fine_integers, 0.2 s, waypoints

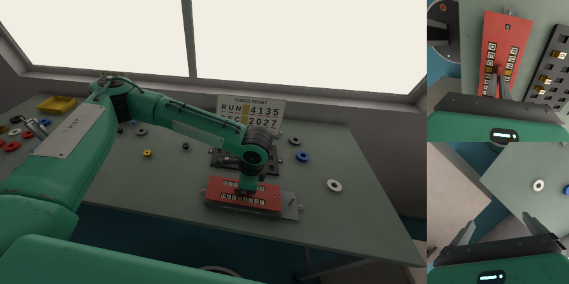R 429 -549 231, -1 -1 -100, 58 81 -1, 110. L 418 -41 67, 1 0 -100, 100 -1 1, 7. Base. Camera 134 11 564, 69 12 -72, 17 -99 0
42859,-54875,23074,-9619,-29871,101,11000,41808,-4119,6702,22288,22022,148,742,0,0,0

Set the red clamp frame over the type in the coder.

42833,-54865,23090,-9618,-29872,99,11000,41808,-4119,5702,22391,22103,79,73,74,-53,-3
